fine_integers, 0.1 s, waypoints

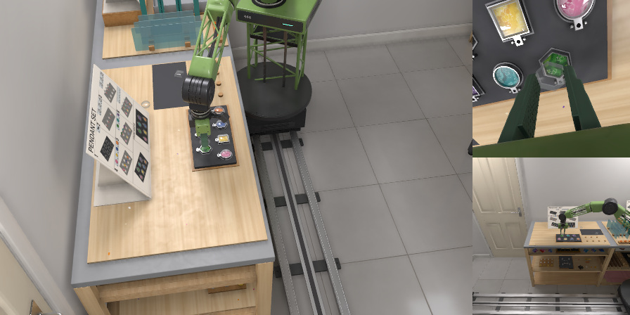R 1082 115 58, -1 0 -100, 88 48 -1, 31. Base. Camera 2161 704 1359, -61 -26 -75, -37 93 -3
108231,11464,5849,-15921,-26992,29,3132,0,0,0

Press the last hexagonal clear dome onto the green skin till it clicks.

108715,11872,5849,-15862,-27113,-6,2539,32,-10,4
